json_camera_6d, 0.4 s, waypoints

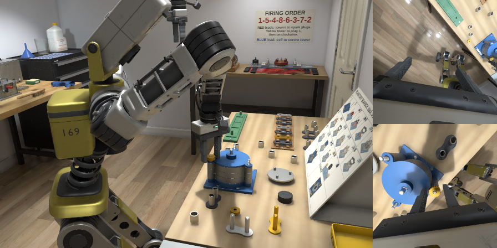R 76 101 1009, 3 94 35, -84 21 -50, 40. L -29 -337 1307, 3 94 35, 24 33 -91, 110. Base. Camera 1366, -3 -94 -35
{"right": {"position": [0.076, 0.101, 1.009], "rotation": [0.543, 0.281, -0.791, -0.839, 0.211, -0.501], "gripper": 0.040}, "left": {"position": [-0.029, -0.337, 1.307], "rotation": [0.971, -0.109, 0.212, 0.237, 0.331, -0.914], "gripper": 0.110}, "base": [0.000, 0.000, 0.000]}

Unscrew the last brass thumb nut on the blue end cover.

{"right": {"position": [0.076, 0.101, 1.009], "rotation": [0.544, 0.280, -0.791, -0.839, 0.212, -0.502], "gripper": 0.000}, "left": {"position": [-0.029, -0.337, 1.307], "rotation": [0.971, -0.109, 0.212, 0.237, 0.331, -0.914], "gripper": 0.110}, "base": [0.000, 0.000, 0.000]}
